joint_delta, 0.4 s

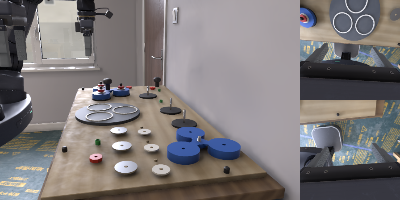R joints 30 -10 5 95 -17 86 -25, 294 -423 295, 0 0 -100, 0 -100 0, 110. L joints -40 35 -3 72 -14 86 40, 445 -24 277, 0 0 -100, 0 -100 0, 110. Torso joints 518. Base. Camera 496 -1060 358, 18 95 -27, 98 -19 0

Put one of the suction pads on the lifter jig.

R502501497499501499495500 L498501500498500501502500 B540501501
